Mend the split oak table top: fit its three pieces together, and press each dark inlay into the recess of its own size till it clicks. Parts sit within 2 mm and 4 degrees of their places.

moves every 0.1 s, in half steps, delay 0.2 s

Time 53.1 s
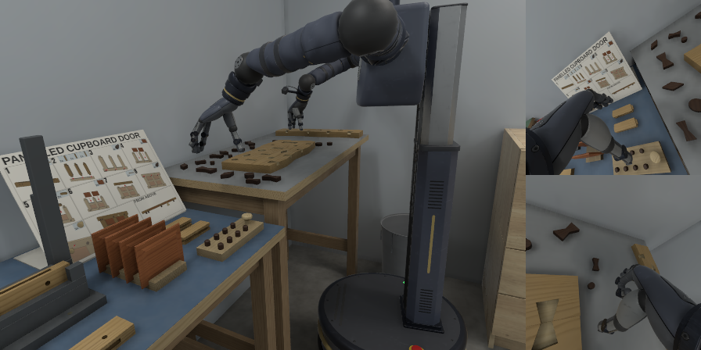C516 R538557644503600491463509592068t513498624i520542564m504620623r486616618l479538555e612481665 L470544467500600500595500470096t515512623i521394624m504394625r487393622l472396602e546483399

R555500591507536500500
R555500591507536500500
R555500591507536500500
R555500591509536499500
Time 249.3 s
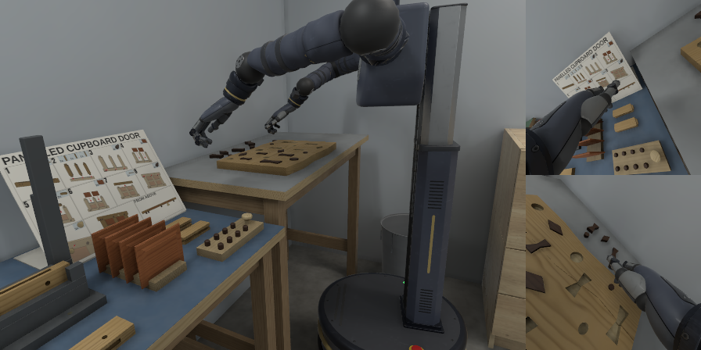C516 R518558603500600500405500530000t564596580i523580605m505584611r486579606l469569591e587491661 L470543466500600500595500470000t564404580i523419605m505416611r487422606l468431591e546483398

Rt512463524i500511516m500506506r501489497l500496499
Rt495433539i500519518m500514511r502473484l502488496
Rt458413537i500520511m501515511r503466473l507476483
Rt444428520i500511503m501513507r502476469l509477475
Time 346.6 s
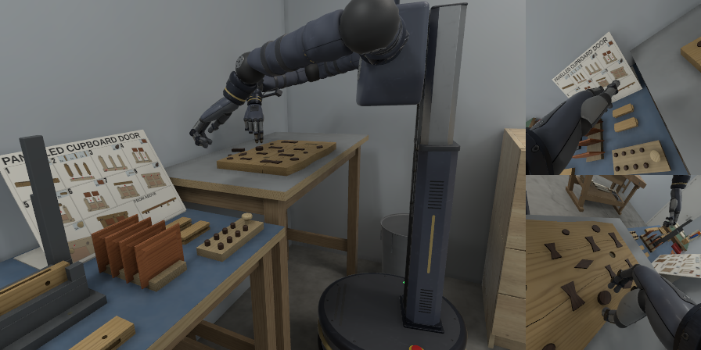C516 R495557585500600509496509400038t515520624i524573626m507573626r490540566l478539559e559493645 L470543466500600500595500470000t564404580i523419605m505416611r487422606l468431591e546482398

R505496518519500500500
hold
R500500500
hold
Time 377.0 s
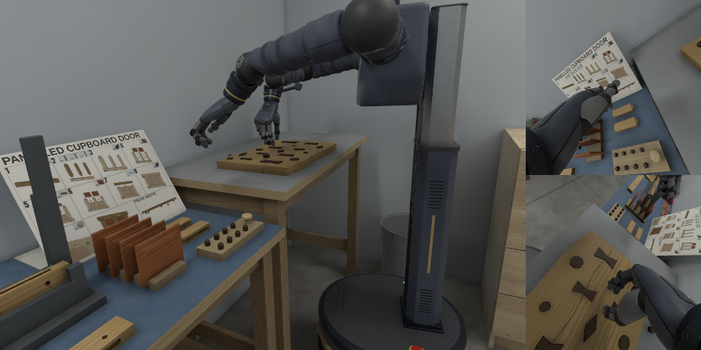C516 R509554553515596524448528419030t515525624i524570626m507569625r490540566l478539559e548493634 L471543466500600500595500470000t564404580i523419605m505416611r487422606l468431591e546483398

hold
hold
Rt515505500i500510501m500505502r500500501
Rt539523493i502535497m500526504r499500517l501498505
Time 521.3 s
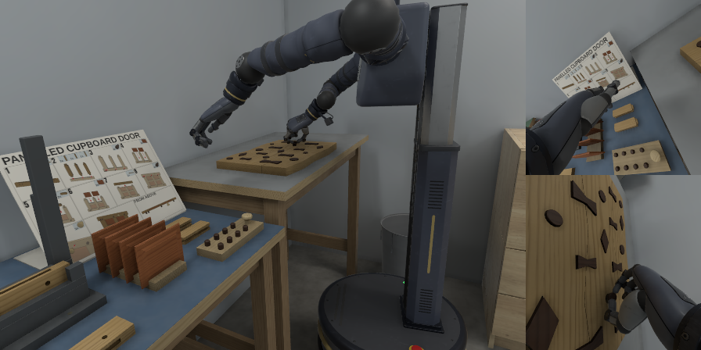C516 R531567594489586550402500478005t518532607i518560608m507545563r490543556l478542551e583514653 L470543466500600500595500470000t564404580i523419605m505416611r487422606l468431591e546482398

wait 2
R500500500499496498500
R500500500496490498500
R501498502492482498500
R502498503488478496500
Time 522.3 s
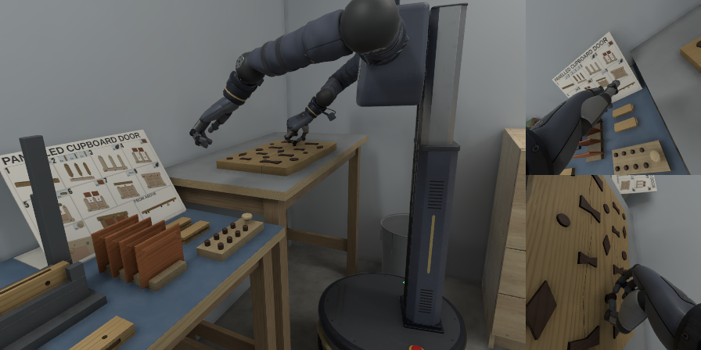C516 R531566594483590540408500461005t518532607i518560608m507545563r490543556l478542551e591507658 L471543466500600500595500470000t564404580i523419605m505416611r487422606l468431591e546482398

R501500504481460486500
R498500504483458485500e516450513
R495498503483458485500
R496500505485460484500
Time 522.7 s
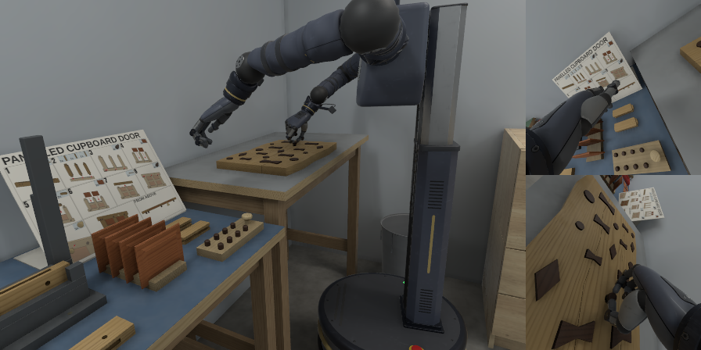C516 R531567594482596523423501436005t518532607i518560608m507545563r490543556l478542551e601496663 L471543466500600500595500470000t564404580i523419605m505416611r487422606l468431591e546482398

R498500504486462483500t501505497i501496499
R498500501489464483500
R498500501491470487500
R500502500494474487500
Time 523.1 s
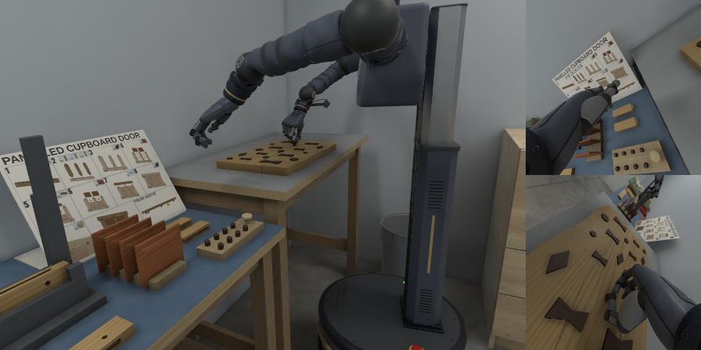C516 R530567595489599507446501416005t518532606i518560608m507545563r490543556l478542551e599488664 L471543466500600500595500470000t564404580i523419605m505416611r487422606l468431591e546483398

R500500500495480489500
R502500499497484492500
R502500499497490495500
hold
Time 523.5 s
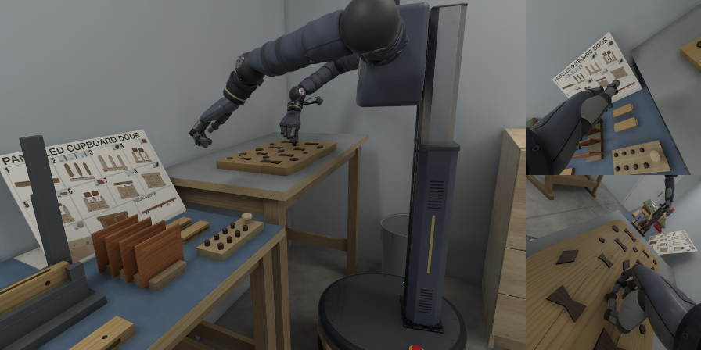C516 R530567595498600501464500407005t518533606i518561609m507545563r490543556l478542551e594487663 L470543466500600500595500470000t564404580i523419605m505416611r487422606l468431591e546483398

R500500500
hold
hold
R494500502
R488502503
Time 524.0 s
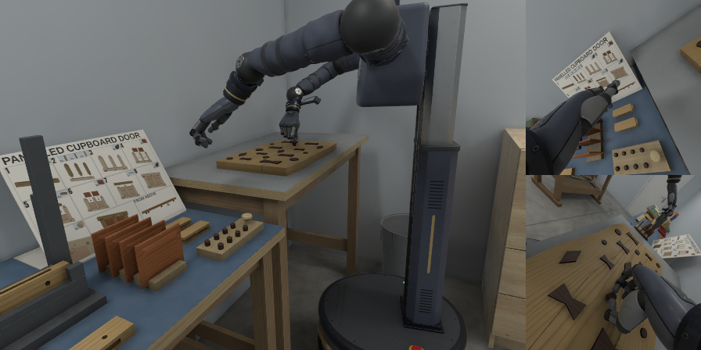C516 R530567595500600500468500405005t518533606i518561609m507545563r490543556l478542551e593487663 L471543466500600500595500470000t564404580i523419605m505416611r487422606l468431591e546483398

R483502507
R481502508
R484502505
R489502502
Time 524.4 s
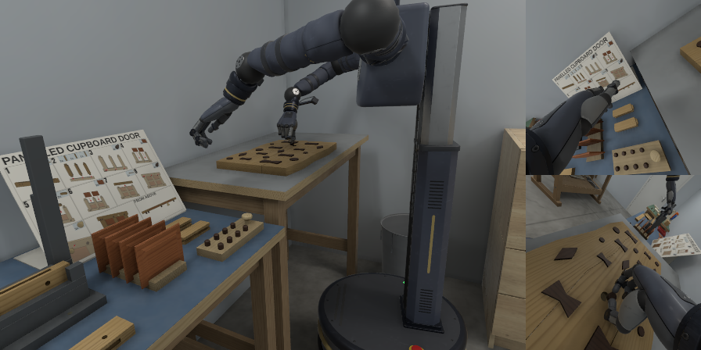C516 R527567596500600500468500405005t518533606i518561609m507545563r490543556l478542551e591488662 L470543466500600500595500470000t564404580i523419605m505416611r487422606l468431591e546483398

R494504502
hold
R500502500
R500504500t500503499i501494497
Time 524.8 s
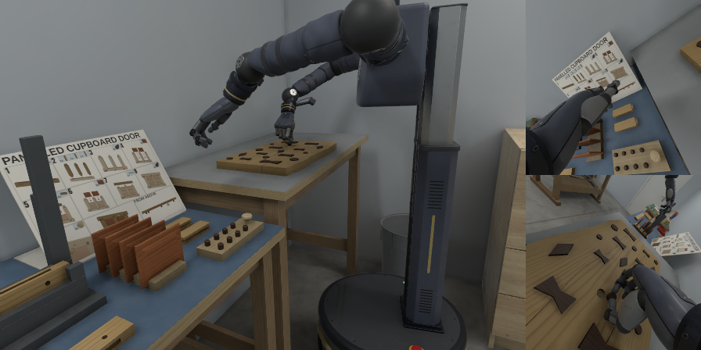C516 R525568596500600500468500405005t518533606i518561609m507545563r490543556l478542551e590488662 L471543466500600500595500470000t564404580i523419605m505416611r487422606l468431591e546483398

hold
R501504502
hold
hold
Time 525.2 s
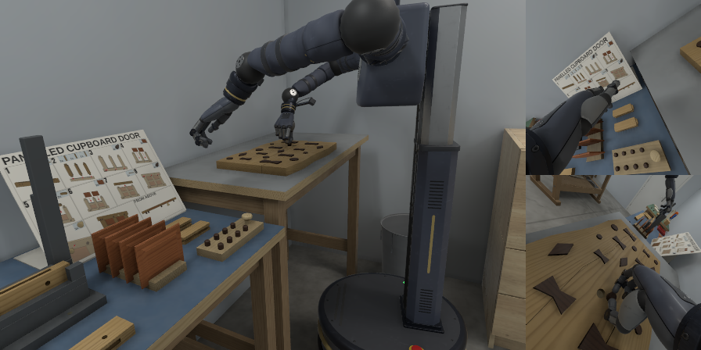C516 R525568596500600500468500405005t518533606i518561609m507545563r490543556l478542551e590489662 L471543466500600500595500470000t564404580i523419605m505416611r487422606l468431591e546483398

hold
R501506502t500506498i501492496r500500501l501499501
R501508502t500508497i501490495
R501510502t501508497
R501514502r500500499
R501516502l500500499
R501518502
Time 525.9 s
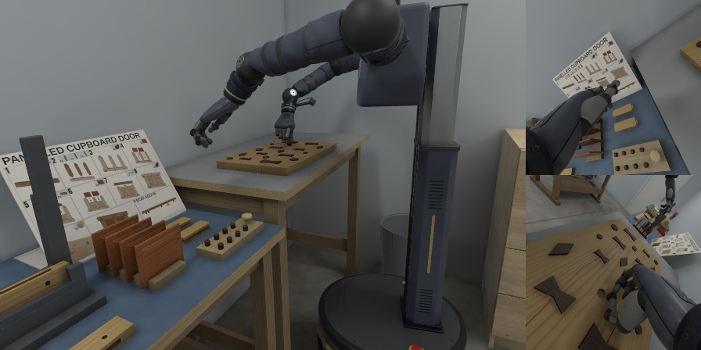C516 R525568596500600500468500405005t518533605i518561608m507545563r490543557l478541552e590489662 L471543466500600500595500470000t564404580i523419605m505416611r487422606l468431591e546483398

hold
hold
hold
Rt500506498i501495498
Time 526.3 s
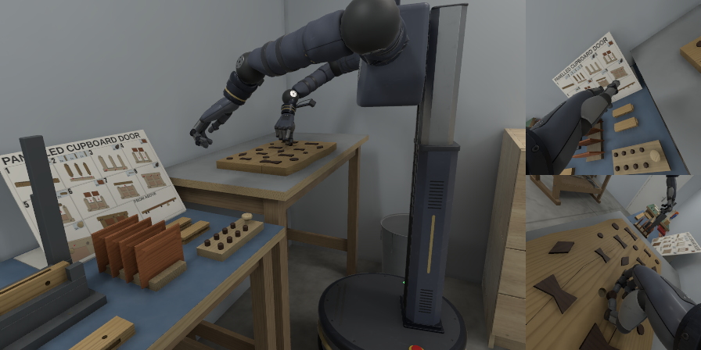C516 R525570596500600500468500405004t518533606i518559608m507545563r490543556l478541551e589489662 L471543466500600500595500470000t564404580i523419605m505416611r487422606l468431591e546483398

Rt499496503i499506504m500499508r500498508l501498507
hold
Ri499505502
Rm500500502
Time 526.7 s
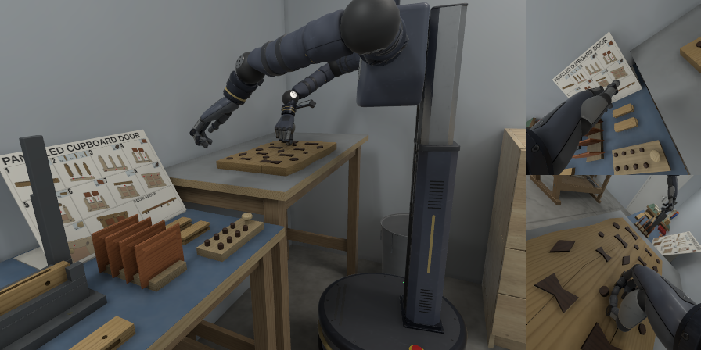C516 R526570596500600500468500405000t518538605i519555607m507543567r490541560l479540554e589490661 L471543466500600500595500470000t564404580i523419605m505416611r487422606l468431591e546483398

Rt500499501i500502500m500500502r500500502l500500502
R500492500t500492502i499507500m500500502
R500480500m500500502r500500502
R506474498504498509500t499495500m500500502l500500501
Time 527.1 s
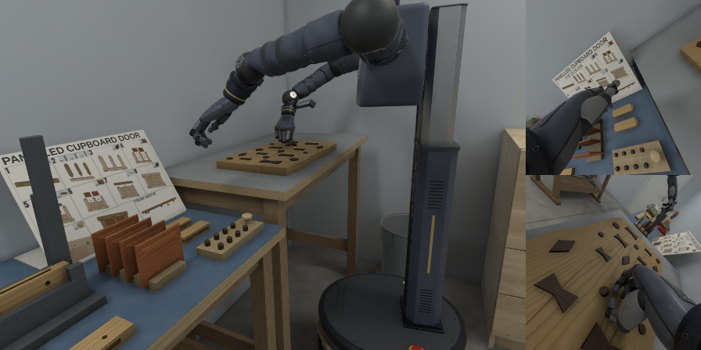C516 R526570596500600500468500405001t518535607i518559608m507543572r490541564l479539558e589490661 L470543466500600500595500470000t564404580i523419605m505416611r487422606l468431591e546483398

R512474497508494523500t500499499
R517482496509490532500
R518494495510490534500t500500499
R520502494509490535500
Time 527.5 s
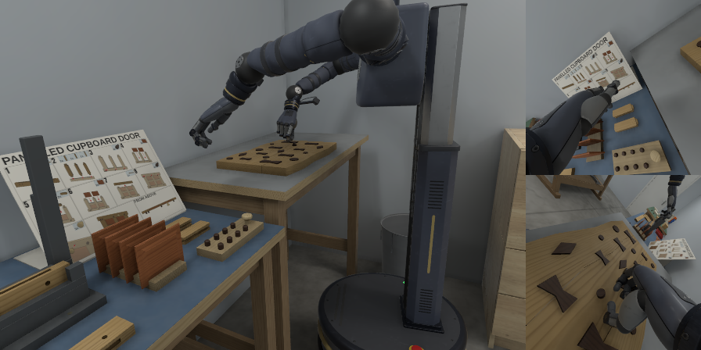C516 R526565596488599504471500404010t518529607i517565608m507543574r490541566l478539560e593487663 L470543466500600500595500470000t564404580i523419605m505416611r487422606l468431591e546483398

R520504494509490535500
R521504496509490535500r500499500
R521504496507490536500
R518504495506492532500
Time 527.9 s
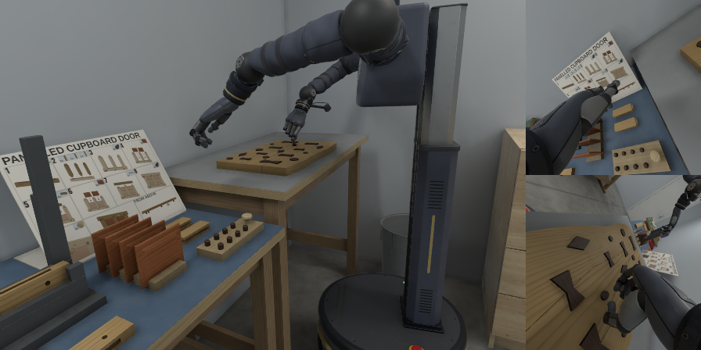C516 R530565595462592509478500402010t518529606i517565608m507543574r490541566l478539560e603488664 L470543466500600500595500470000t564404580i523419605m505416611r487422606l468431591e546483398

R514502496505492526500
R506504498503494519500
R500510500500496512500
R496512501501498504500
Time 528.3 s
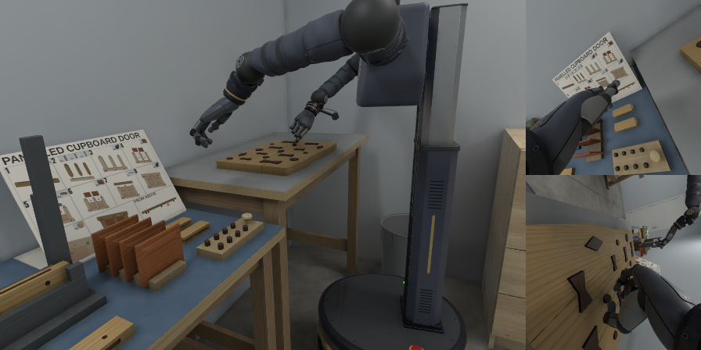C516 R533565594442581509485500401010t518529606i517565608m507543574r490540566l479539560e612490664 L471543466500600500595500470000t564404580i523419605m505416611r487422606l468431591e546483398

R492510503501500502500
R494506502
hold
hold
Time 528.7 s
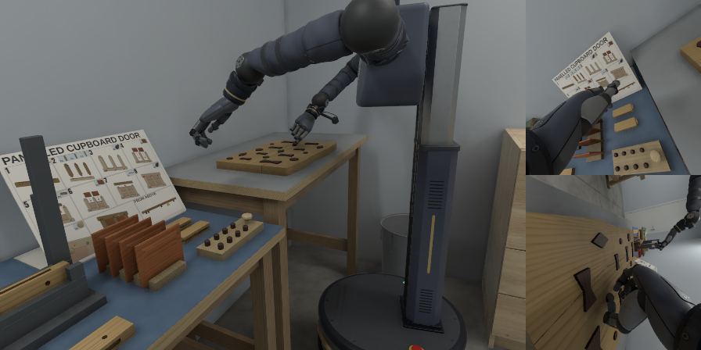C516 R531567595439579509486500401010t518529606i517565608m507543574r490540566l479539560e613492664 L470543466500600500595500470000t564404580i523419605m505416611r487422606l468431591e546483398

R498502501t500501500i500499500
R496506501t500502499i500498499l500500499
R496508501t500500501i500499500l501500500
R496506501t500500501
hold
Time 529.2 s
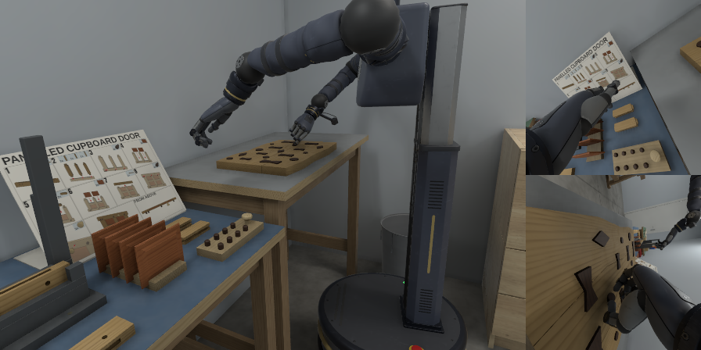C516 R531568595439579509486500401009t518530606i518564607m507543574r490540566l478539559e612492664 L471543466500600500595500470000t564404580i523419605m505416611r487422606l468431591e546483398

hold
Rt500500499
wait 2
Rt500505500i501495500
hold
Ri500495500
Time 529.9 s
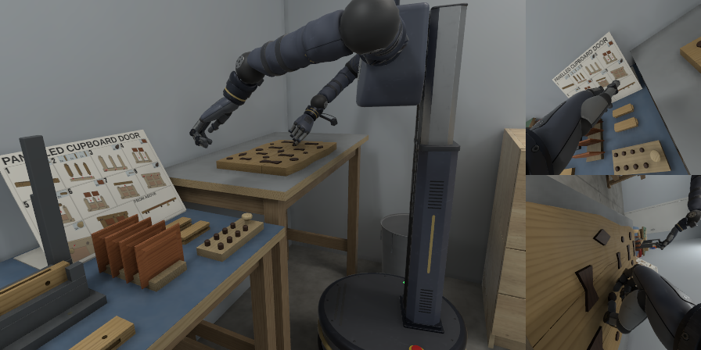C516 R530569595439579509486500401009t517530606i518564608m507543574r490540566l479539560e611493664 L470543466500600500595500470000t564404580i523419605m505416611r487422606l468431591e546483398

Rt500499499i500499499
Rt500501498i500498498m500500498r500501498l500500498
Rm500500497r500500497
Rt500502499i500497499m500500497r500500497l500500497
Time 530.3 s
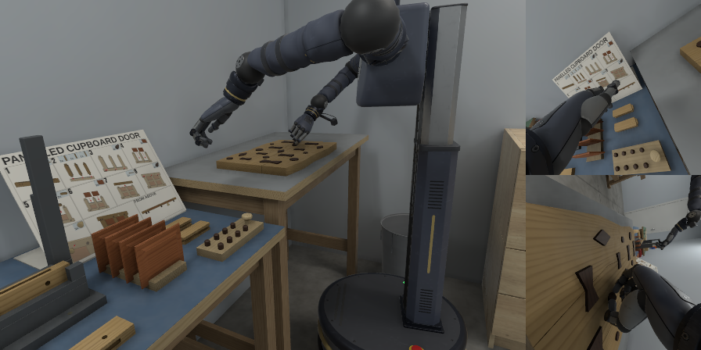C516 R531568595439579509486500401005t517532606i518561608m507543574r490540566l479539560e611493664 L471543466500600500595500470000t564404580i523419605m505416611r487422606l468431591e546483398

Rm500500497r500500497
Rm500500497r500500497l500500498
Rm500500497l500501498
Rr500501498l500501498
